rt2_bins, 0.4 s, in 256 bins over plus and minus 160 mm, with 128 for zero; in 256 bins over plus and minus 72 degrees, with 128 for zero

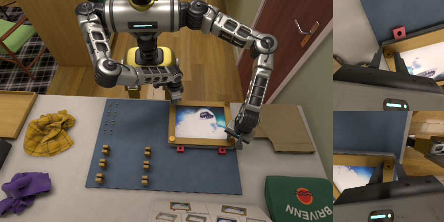R 233 127 876, 0 1 -100, -98 -21 0, 35. L 464 395 878, 0 0 -100, -56 -83 0, 35. Base. Camera 809 80 1726, -52 1 -86, 2 100 0

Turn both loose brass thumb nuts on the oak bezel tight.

0 128 128 128 128 128 45 205 128 128 128 128 128 45 205 128 128 128
